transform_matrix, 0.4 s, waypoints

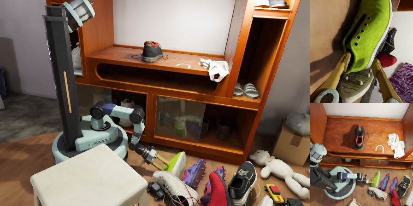R 341 -288 70, 59 -67 -45, 19 -43 88, 57. Camera -208 -980 907, 49 76 -43, 85 -52 6
matrix: 0.788 0.191 0.585 0.341 0.603 -0.431 -0.671 -0.288 0.124 0.882 -0.455 0.070; gripper: 0.057

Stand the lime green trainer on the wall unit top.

matrix: 0.782 0.082 0.618 0.354 0.614 -0.270 -0.742 -0.303 0.106 0.960 -0.261 0.065
